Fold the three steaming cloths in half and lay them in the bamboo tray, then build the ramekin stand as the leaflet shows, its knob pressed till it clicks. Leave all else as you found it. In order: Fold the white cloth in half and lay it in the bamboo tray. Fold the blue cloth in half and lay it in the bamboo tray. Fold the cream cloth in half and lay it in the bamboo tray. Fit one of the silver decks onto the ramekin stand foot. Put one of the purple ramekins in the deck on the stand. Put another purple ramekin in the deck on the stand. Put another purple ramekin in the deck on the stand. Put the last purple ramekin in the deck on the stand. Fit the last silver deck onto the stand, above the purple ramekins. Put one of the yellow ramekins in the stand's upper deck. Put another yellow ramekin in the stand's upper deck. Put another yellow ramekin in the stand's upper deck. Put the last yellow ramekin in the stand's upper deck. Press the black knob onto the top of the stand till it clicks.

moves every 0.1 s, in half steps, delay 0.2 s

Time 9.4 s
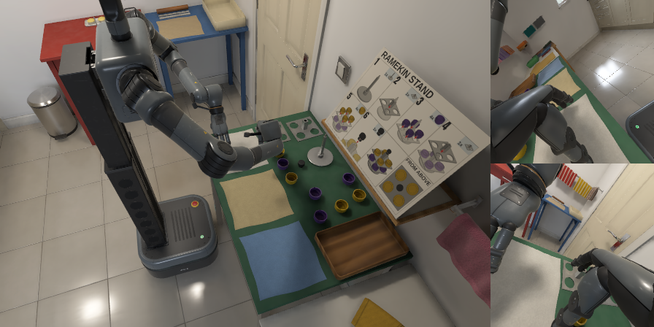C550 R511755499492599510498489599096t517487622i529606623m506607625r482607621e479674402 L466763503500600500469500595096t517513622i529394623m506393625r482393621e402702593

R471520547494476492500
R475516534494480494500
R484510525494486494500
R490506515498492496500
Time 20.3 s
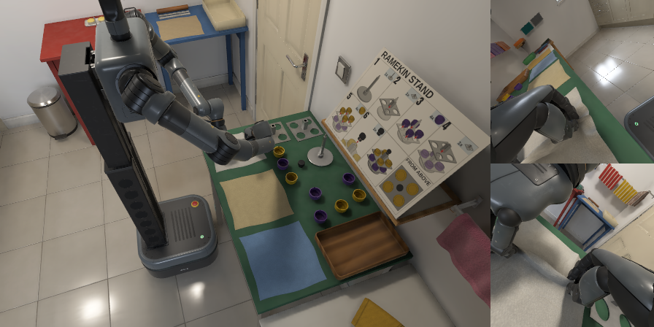C550 R501783515500600500469500595000t518546620i525558624m506557623r487555621e479691427 L466782503500600500469500595000t518455620i525442624m506442622r487445621e402706588

R500462500m500494498r500499500 L500466500
R500460500 L502464499
R502460499 L503462501e498496505
R504460500i499482493m500494497 L504462500
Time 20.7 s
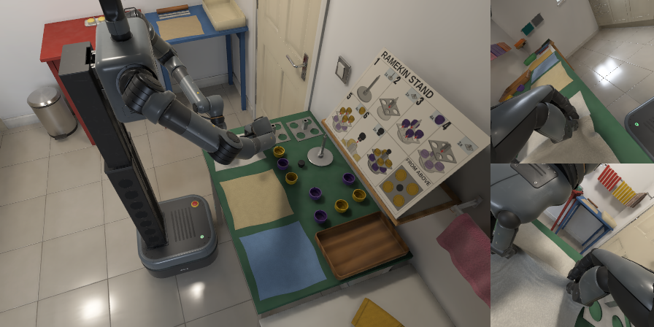C550 R501777515500600500469500595000t518546620i525558624m506557623r487554621e481687424 L466776503500600500469500595000t518455620i525441624m506443622r487445621e402704590

R505460502t503519490 L506460499
R506460503 L507460501
R506460503 L508460502
R507460501 L509460504
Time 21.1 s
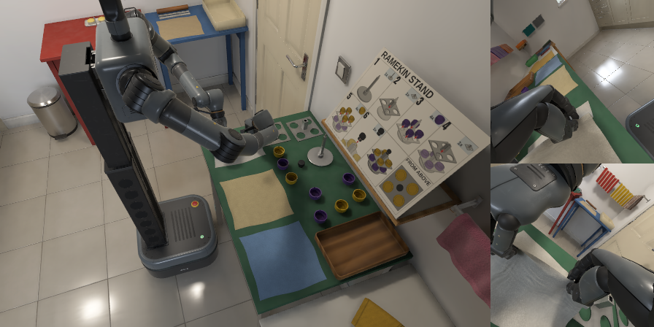C550 R502768515500600500469500595000t518546620i525558625m506557623r487553621e484682422 L467768503500600500469500595000t517455620i525441624m506443622r487445621e402703591

R507460501t503520490r500499500 L508460502
R508460502 L507460501
R506460503 L508460502
R506460503 L506460503
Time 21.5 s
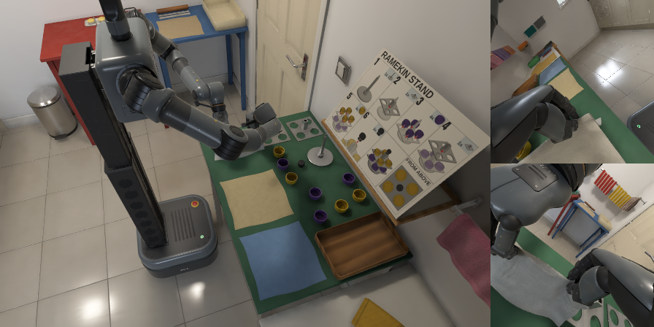C550 R504759515500600500469500595000t518546620i525558625m506557623r487553621e486677420 L468759504500600500469500595000t517455620i525441624m506443622r487445621e404701593

R505460502i498481492m500493497 L505462502
R507464501 L507466501
R505474502 L504474500
R503486501 L503484501
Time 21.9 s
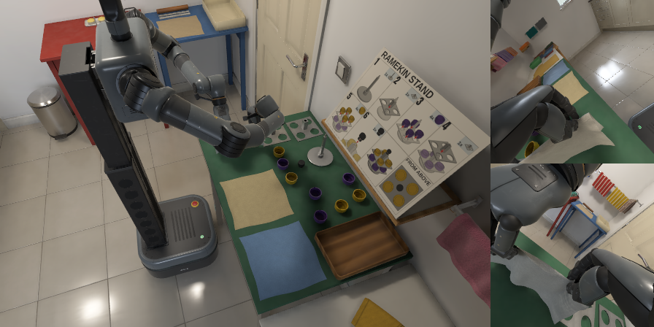C550 R505751516500600500469500595000t518546620i525558625m506557623r487552621e488672419 L470751504500600500469500595000t517455620i525441624m506443622r487446621e406698595

R500492500
hold
hold
hold
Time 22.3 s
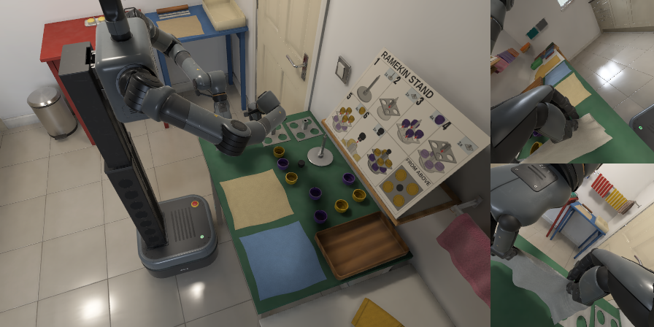C550 R506747516500600500469500595000t518546620i525558625m506557624r487552621e488670418 L470747504500600500469500595000t517455620i525441624m506443622r487446621e407697596

hold
hold
hold
hold
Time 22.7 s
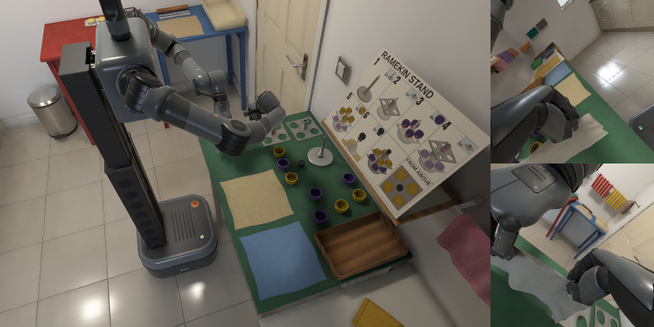C550 R506747516500600500469500595000t518546620i525558625m506557624r487552621e488670418 L470747504500600500469500595000t517455620i525441624m506443622r487446621e407697596

R500500500
hold
hold
L500498500
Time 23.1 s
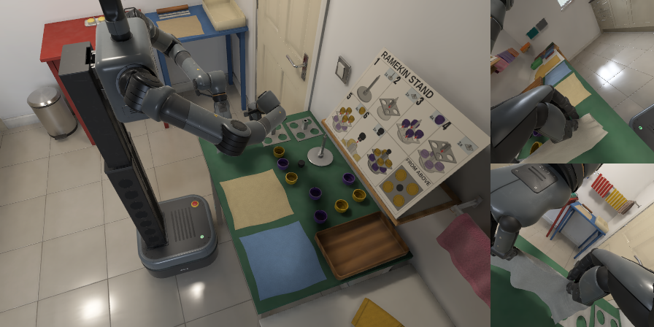C550 R506747516500600500469500595000t518546620i525558625m506557624r487552621e488670418 L470747504500600500469500595000t517455620i525441624m506443622r487446621e407697596

hold
hold
hold
hold
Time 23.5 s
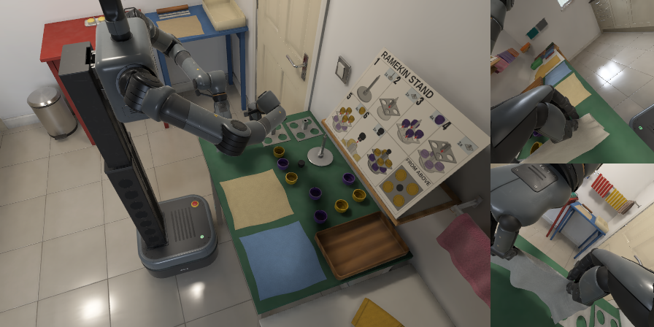C550 R506747516500600500469500595000t518546620i525558625m506557624r487552621e488670418 L471747504500600500469500595000t517455620i525441624m506443622r487446621e407697596

hold
hold
R498498492504500500500 L498500492499500498500
R497498481508500502500 L497498481496500497500
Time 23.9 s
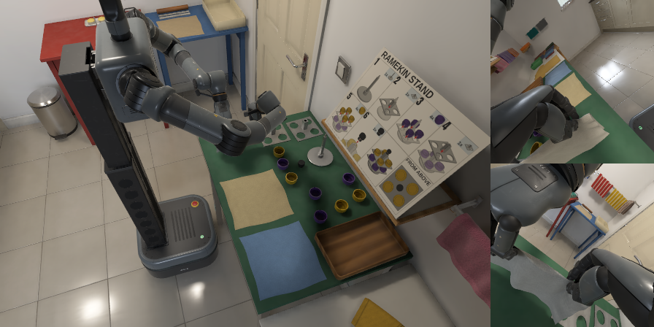C550 R506747516500600500469500595000t518546620i525558625m506557624r487552621e488670418 L471747504500600500469500595000t517455620i525441624m506443622r487446621e407697596

R495496464515500503500 L493496465490498494500
R495494448522500504500 L490494451486498491500
R492494438525500505500 L489494445485498490500
R491494437528500506500 L489492440485498490500
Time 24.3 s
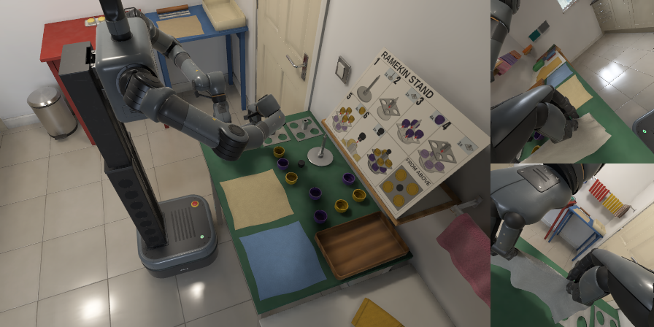C550 R506746512499600506469494595000t518546620i525558625m506557624r487552621e485672412 L470746501502600496468505595000t517455620i525441624m506443622r487446621e406699594

R491496437528498506500 L489494440484496491500
R493496436528498506500 L489494440483496489500
R494496438528500506500 L490492442483498489500
R492496438528500506500 L490492442483498489500
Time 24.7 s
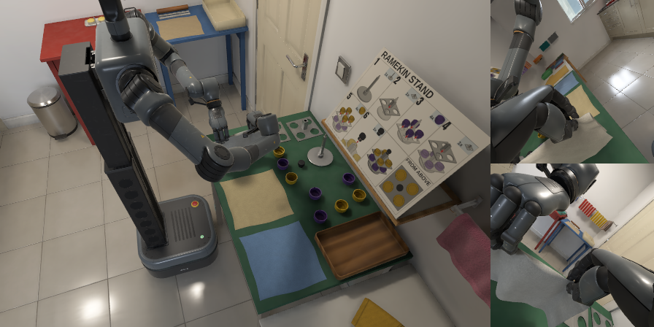C550 R503745500495597525469474592000t518546620i525558625m506557624r487552621e474676397 L468745488509598485467517593000t517454620i525441624m506443622r487446621e403705588

R492496438525498505500 L489494445484496491500
R493496445523498506500 L491496448486496491500
R495498460518500504500 L493496461489498492500m500505499
R499500476513500502500 L497498477493500495500
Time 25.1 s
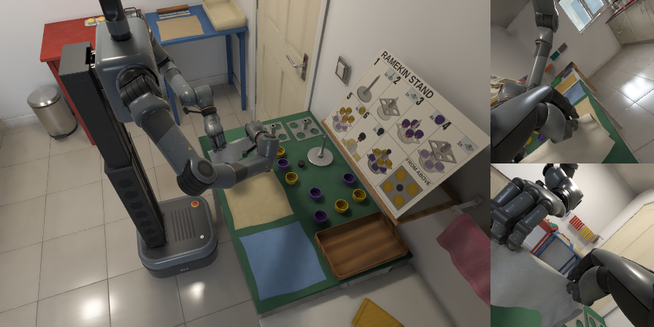C550 R501743487492589544470456584000t518546620i525558625m506557624r487552621e462680388 L466743475517595473467531589000t517454620i525441624m506443622r487446621e398711581

R499500489 L497498490
L499500498t503480490m500505498r500501500
Li499518493
hold
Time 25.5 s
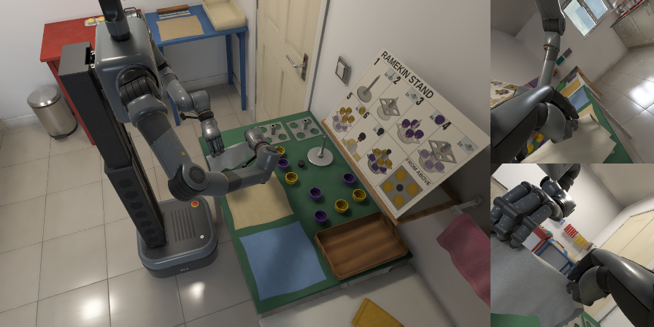C550 R500743481490584553470447579000t518546620i525558625m506557624r487552621e457681385 L465742468521592468468537587000t517454620i525441624m506443623r487445621e395714576

hold
L500498500
R501498502e497510499 Le496510497
Re497514495 Li498519492e499518498
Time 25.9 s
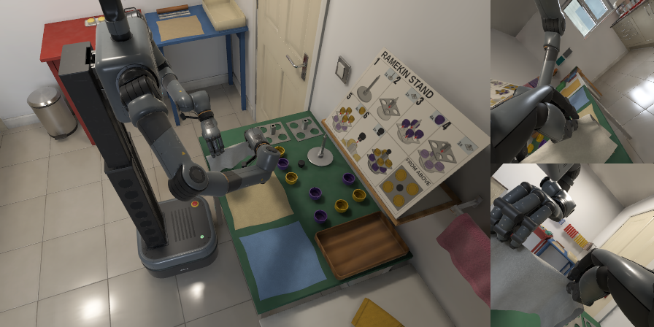C550 R500743481490584553470447579000t518546620i525558625m506557624r487552621e457681385 L465743469521592468468537587000t517454620i525442625m506443623r487446621e395714576

Re498512492 Le503524501
Re500512491 Lm500505498e505526502
Re500514491 L500498500e507532501
R499498498e501516488 Lt503479490e509536500
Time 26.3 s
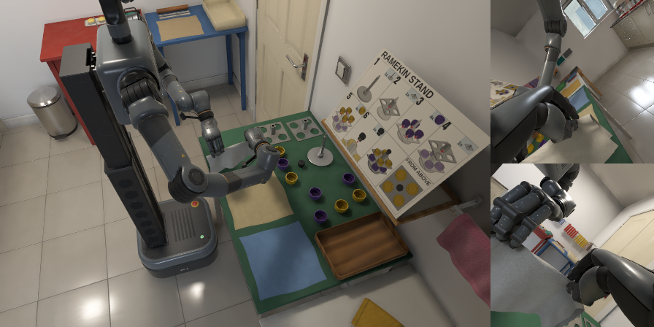C550 R500742481490585552470447580000t518546620i525558625m506557624r487552621e457683385 L465742469521592468468537587000t517454620i525442625m506443623r487446621e395717576

Re501518488 Le511540499
Re499520489 Le513540500
Re500520491 Lr500501499e513540500
Re500520491 Lm500506497e514540497
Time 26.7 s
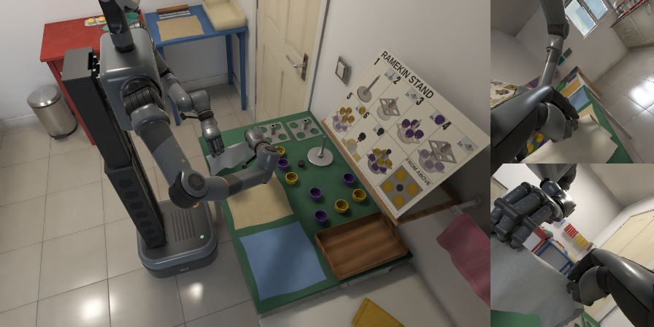C550 R500742481490585552470447580000t518546620i525558625m506557624r487552621e457687382 L465742469521592468468537587000t517454620i525441625m506443623r487446621e397724576

R500500500e500520491 Le514540497
R500500500e501520493 L500500500e515538499
Re501516493 Lm500506498e514532497
Re500514496 L500500500e512528498
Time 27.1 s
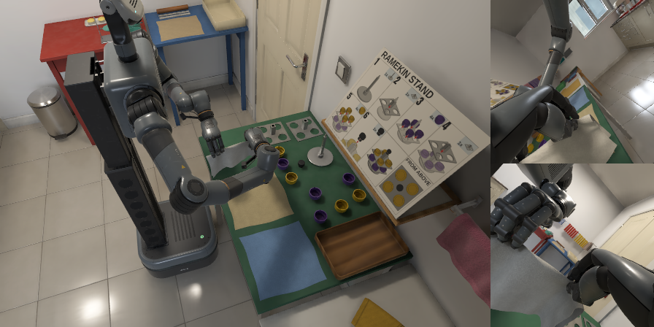C550 R500742481490585552470447580000t518546620i525558625m506557624r487552621e457691380 L465742469521592468468537587000t517454621i525441625m506443623r487447621e400733576

R500500500e501512497 Le511522499
Re501508497 L500502500t504479489
R500502500
hold
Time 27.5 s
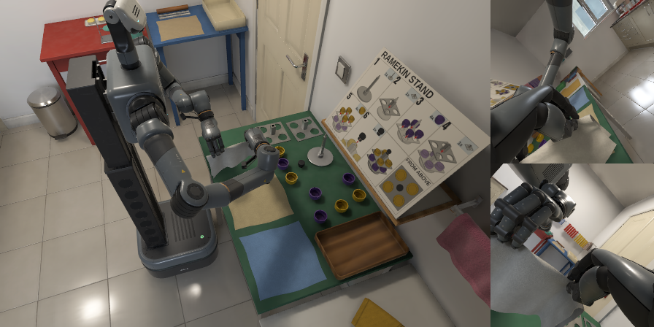C550 R500742481490585552470447580000t518546620i525558625m506557624r487552621e457694379 L465742469521592468468537587000t517454621i525441625m506443623r487447621e403739575

hold
hold
R500500500
hold
B493500500
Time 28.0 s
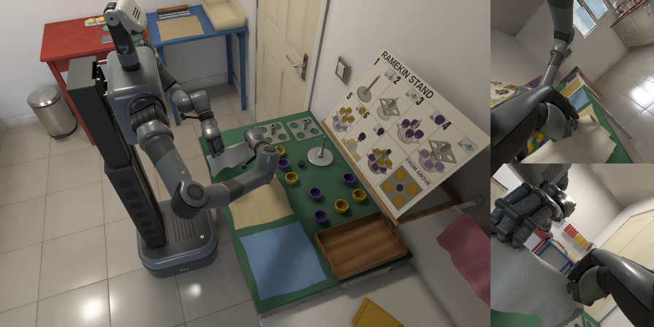C550 R500743481490585552470447580000t518546620i525558625m506557624r487552621e457695379 L465743469521592468468537587000t517454621i525441625m506443623r487447621e404740575

B481500500
L495498498 B475500500
B480500500
B492500498
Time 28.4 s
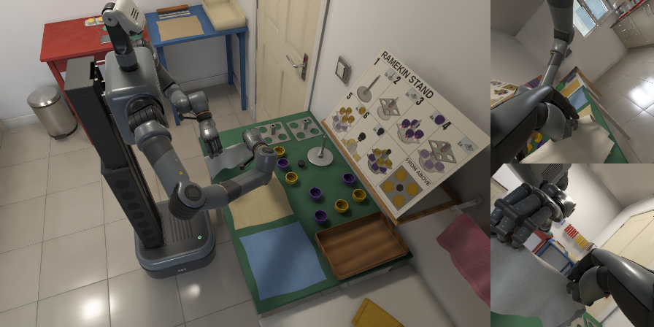C550 R497743480489585552470447580000t518546620i525558625m506557624r487552621e454695378 L461743468520593468468537587000t517454621i525441625m506443623r487447621e400740574

B499500493
B500500485
B499500476
B499500468
